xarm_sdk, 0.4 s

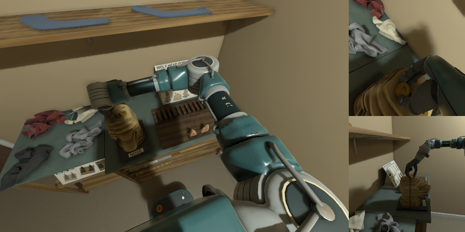R 542 148 273, 0 0 -100, 92 40 0, 19, tips 14 28 124, 23 63 125, 6 61 125, -10 42 56, -22 42 51. Base. Head -20 53. Camera 124 -29 725, 56 -20 -80, -34 -94 0
arm.set_servo_cartesian([541.6, 147.9, 273.1, -179.7, 0.1, 113.4])
arm.set_gripper_position(167)
arm.move_thumb(13.8, 28.4, 123.9)
arm.move_index(23.4, 63.3, 124.6)
arm.move_middle(5.8, 61.1, 124.9)
arm.move_ring(-10.4, 42.3, 55.8)
arm.move_little(-21.9, 41.6, 50.6)
base.move(0.0, 0.0, 0.0)
head.move(-20.1, 53.3)

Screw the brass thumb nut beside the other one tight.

arm.set_servo_cartesian([541.4, 149.6, 273.8, -180.1, 0.3, 99.2])
arm.set_gripper_position(34)
arm.move_thumb(18.8, 55.5, 113.9)
arm.move_index(21.4, 50.6, 120.2)
arm.move_middle(5.4, 48.1, 119.4)
arm.move_ring(-10.6, 42.5, 55.6)
arm.move_little(-21.5, 41.6, 50.5)
head.move(-20.0, 53.2)
